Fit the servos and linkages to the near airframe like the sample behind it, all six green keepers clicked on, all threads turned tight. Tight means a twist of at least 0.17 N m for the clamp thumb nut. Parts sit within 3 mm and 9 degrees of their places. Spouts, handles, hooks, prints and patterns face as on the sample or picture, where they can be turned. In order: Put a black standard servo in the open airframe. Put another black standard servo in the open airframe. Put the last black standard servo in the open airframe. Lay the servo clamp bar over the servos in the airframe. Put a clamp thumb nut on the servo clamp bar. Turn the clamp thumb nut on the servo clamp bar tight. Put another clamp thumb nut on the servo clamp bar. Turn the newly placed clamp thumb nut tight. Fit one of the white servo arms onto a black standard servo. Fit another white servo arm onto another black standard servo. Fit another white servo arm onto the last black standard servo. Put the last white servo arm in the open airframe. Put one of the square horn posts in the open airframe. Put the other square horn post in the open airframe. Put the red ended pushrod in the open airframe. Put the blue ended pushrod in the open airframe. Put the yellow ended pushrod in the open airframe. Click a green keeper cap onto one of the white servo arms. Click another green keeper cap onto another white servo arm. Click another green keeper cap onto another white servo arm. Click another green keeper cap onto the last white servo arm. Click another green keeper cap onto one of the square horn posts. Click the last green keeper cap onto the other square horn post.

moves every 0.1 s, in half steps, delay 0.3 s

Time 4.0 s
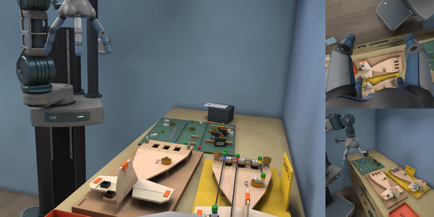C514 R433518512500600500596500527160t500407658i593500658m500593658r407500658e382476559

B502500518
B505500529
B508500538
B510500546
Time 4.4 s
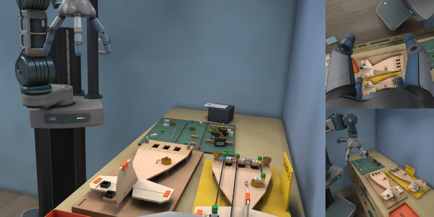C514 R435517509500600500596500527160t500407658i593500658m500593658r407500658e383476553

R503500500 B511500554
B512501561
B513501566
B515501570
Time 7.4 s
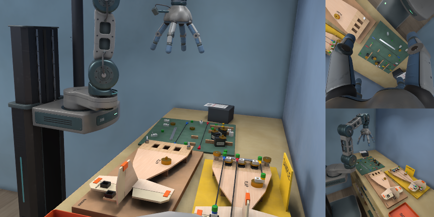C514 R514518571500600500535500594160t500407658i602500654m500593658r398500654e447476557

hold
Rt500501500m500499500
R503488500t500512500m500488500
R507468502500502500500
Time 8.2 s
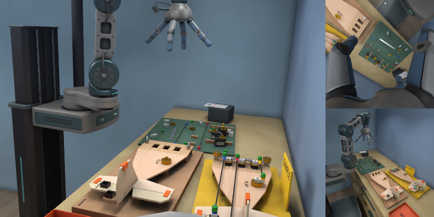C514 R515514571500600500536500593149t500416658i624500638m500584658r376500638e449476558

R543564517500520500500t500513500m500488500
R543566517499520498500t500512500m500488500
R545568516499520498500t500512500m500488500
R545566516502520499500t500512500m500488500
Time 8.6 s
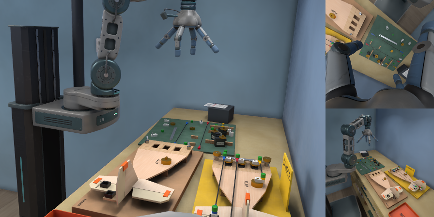C514 R524523575500600500548500588123t500430657i624500638m500572658r376500638e456477560

R542566515500520497500t500512500m500488500
R543566517500520497500t500512500m500488500
R543564517500520500500t500512500m500488500
R545566516500520500500t500512500m500488500
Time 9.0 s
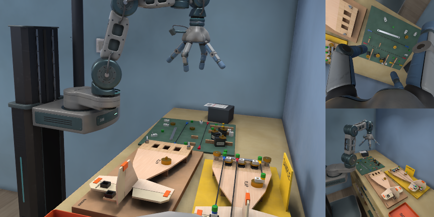C514 R534537578499600500561500579093t500446657i624500638m500558658r376500638e464479563

R545566516500520497500t500512500m500488500
R545566516500522497500t500512500m500487500
R544564514500522500500t500511500m500487500
R545566516500520500500t500505500m500488500
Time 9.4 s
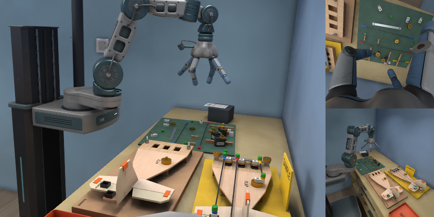C514 R543552582499600500572501569064t500461657i624500638m500544658r376500638e474482566

R543566517500520497500t500503500m500494500
R543564517500520497500m500499500
R543564517499520498500t500506498i499500501m500492497r501500501
R545566516499520498500t500501499i500500499m500498499r500500499
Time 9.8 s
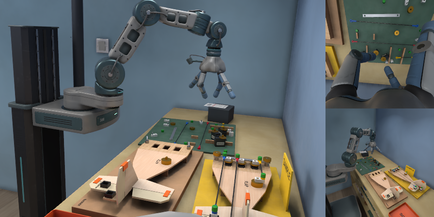C514 R553566585499600500582501557037t500474658i624500638m500530658r376500638e485487570

R541566514500520497500t500504498i499500501m500491497r501500501
R534566512502518499500t500497501i501500499m500501501r499500499
R525560509502514499500t500498501
R515550506499510498500
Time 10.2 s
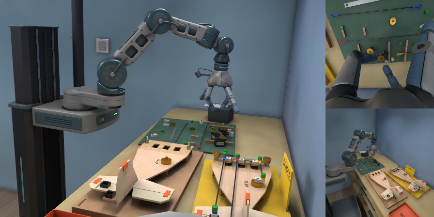C514 R563581589499600499590501543027t500477656i624500639m500524656r376500639e496494575

R505532504m500502501
hold
R499502498502500499500
hold
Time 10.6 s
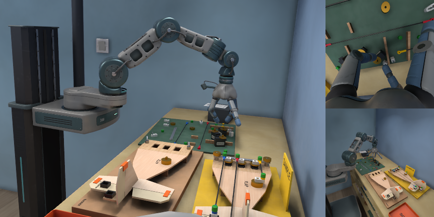C514 R569594591500600500594501533029t500475657i625500638m500524657r375500638e503501577

R500500500
hold
R500508500
R499520498
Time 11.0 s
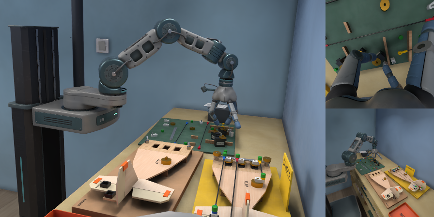C514 R569595591500600500595500532030t500475657i625500638m500525657r375500638e504502577

R499528498e505514496
R499530498500502500500e505516496
R499522498
hold
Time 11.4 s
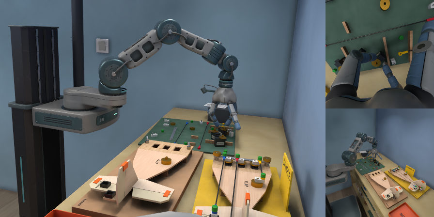C514 R569598591500600500595500532030t500475657i625500638m500525657r375500638e504503578

hold
Rt500504500m500495500
hold
Rt500504500m500495500
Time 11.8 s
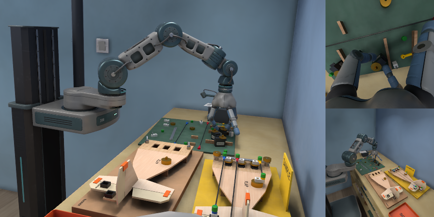C514 R569602591500600500595500532030t500475657i625500638m500525657r375500638e505505577

Rt500504500m500495500
Rt500504500m500495500
Rt500504500m500495500
Rt500501500i499500501m500498499
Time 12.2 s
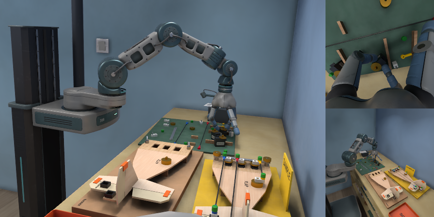C514 R569602591500600500595500532022t500479657i625500638m500520658r375500638e505505577

Rt500503498i497500503m500494497r503500503
Ri495500505r505500505
Rt500505498i494500505m500493497r506500506
Rt500504499i495500504r505500505
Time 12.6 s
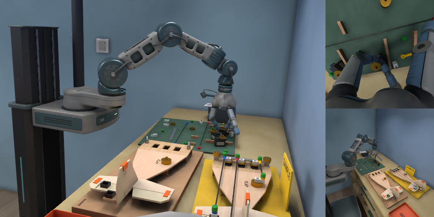C514 R569602591500600500595500532017t500481658i624500638m500518658r375500638e505505577

Ri496500503r504500503
Ri494500504
R500494500i494500505r502500501
R500476500i493500505r504500503
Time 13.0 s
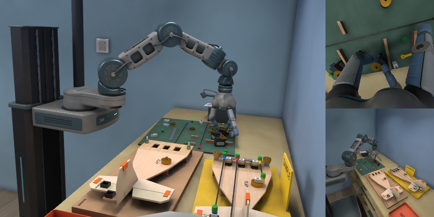C514 R569602591500600500595500532016t500482657i618500643m500517658r382500643e505505577

R496454495r506500504
R484438479500506500500i499500500r506500504
R472436461500512500500i499500500
R460444442500516500500
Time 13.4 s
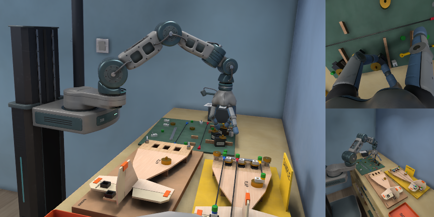C514 R569599591500600500595500532016t500482658i611500649m500517658r385500646e505504577

R451458429501518502500
R445470421501520502500
R441478420501520502500
R439484418500522500500
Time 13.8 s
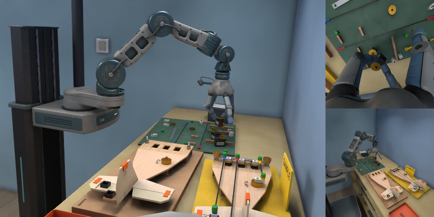C514 R562586581501600500597499523016t500482658i609500649m500517658r390500649e496496572

R441488417498522501500
R441490417500520503500
R440492415501520502500
R440492415501520502500
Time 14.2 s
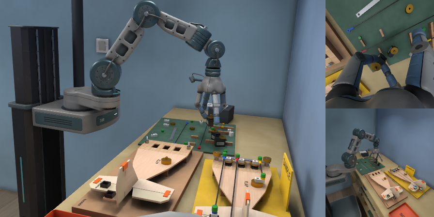C514 R549582563501600500600499507016t500482658i609500649m500517658r390500649e484488561

R440492415501520502500e449488456
R441494417498520501500e448490459
R440494415500520500500
R441500420501520502500
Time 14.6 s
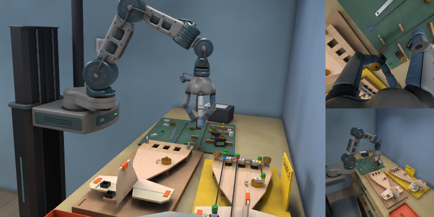C514 R536580545501600501600500492016t500482658i609500649m500517658r390500649e472483552

R444508424501520502500
R454522437498518501500
R467534454498512501500
R485542477500506500500
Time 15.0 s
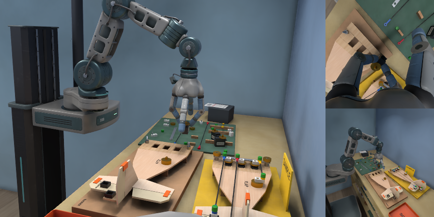C514 R522580528501600501597500477016t500482658i609500649m500517658r390500649e461481544

R495540491500502500500
R499522498
hold
hold
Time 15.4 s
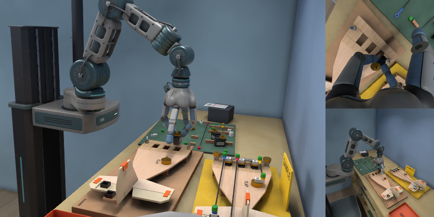C514 R516587519500600502595500469016t500482658i609500649m500517658r390500649e459482539

hold
R501500502
R501500504498500501500
R502500506497500502500
R502500506
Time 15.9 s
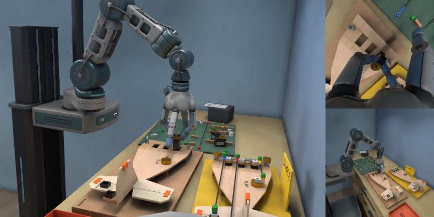C514 R516589519500600501595500469016t500482658i609500649m500517658r390500649e461483539

hold
hold
R500504500498502501500
R502510499
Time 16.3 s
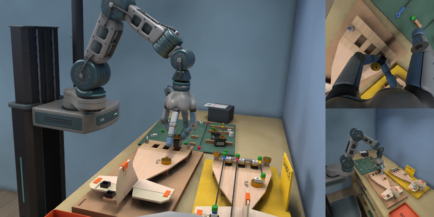C514 R517589520499600500595501469016t500482658i609500649m500517658r390500649e461483540

R502514499
R500514500
R498516501
R498518501
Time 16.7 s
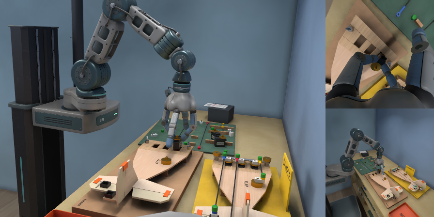C514 R517591520498600499595501468016t500482658i609500649m500517658r390500649e462483540

R500522500
R500522500
R500514500
hold
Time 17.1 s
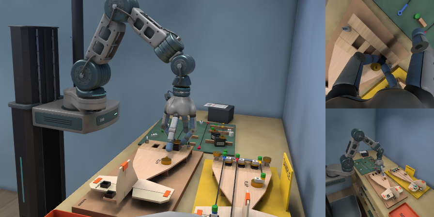C514 R517594520499600499595501468016t500482658i609500649m500517658r390500649e464484539

hold
R498500501t500502499m500497499
R497500500t500501500m500501500
Rt500498500m500502500
R500496500t500499500m500500499
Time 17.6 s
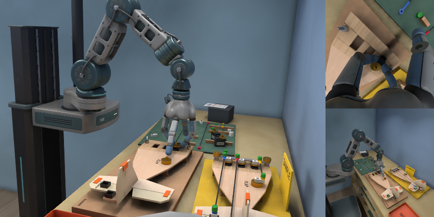C514 R517597520499600499595501468015t500482658i609500649m500516657r390500649e466485539

R502478503500496500500t500497500m500502500
R508458507500488500500t500495500m500504500
R524458522500464500500t500495500i507500495m500507500r493500495
R542468538501442502500i510500493r490500493
